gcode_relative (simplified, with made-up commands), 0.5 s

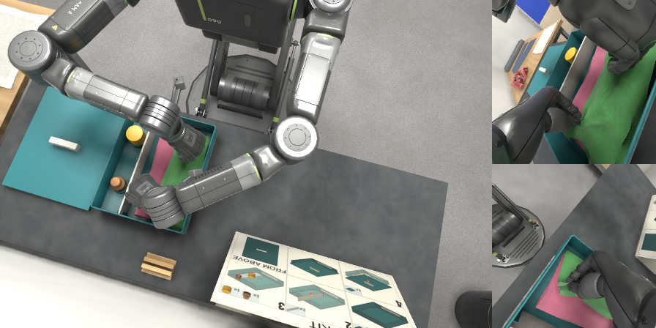R 397 -57 35, 0 -43 -90, 1 90 -43, 0, tips 14 41 125, 21 52 126, 4 51 126, -13 49 122, -28 50 109. L 562 -82 39, 17 0 -98, 50 86 9, 0, tips 13 -42 125, 22 -53 126, 4 -53 127, -12 -49 122, -28 -51 110. Base. Camera 649 187 982, -25 -6 -97, -26 96 0

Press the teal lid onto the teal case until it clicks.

T1 G91 G1 X0.2 Y-16.2 Z-0.3 A12.3 B0.2 C0.1 S19.4
T1 M100 (thumb) -1.0 -19.1 2.4
T1 M100 (index) 0.4 14.2 -0.7
T1 M100 (middle) -0.5 9.9 0.9
T1 M100 (ring) 0.0 9.8 -0.2
T1 M100 (little) 1.0 11.3 0.2
T2 G91 G1 X1.1 Y-10.2 Z-0.2 A-4.6 B5.4 C9.8 S19.0
T2 M100 (thumb) -1.3 20.3 2.3
T2 M100 (index) 0.3 -14.6 0.9
T2 M100 (middle) -0.8 -10.9 0.5
T2 M100 (ring) 0.8 -8.5 -0.2
T2 M100 (little) 1.0 -8.9 -0.8
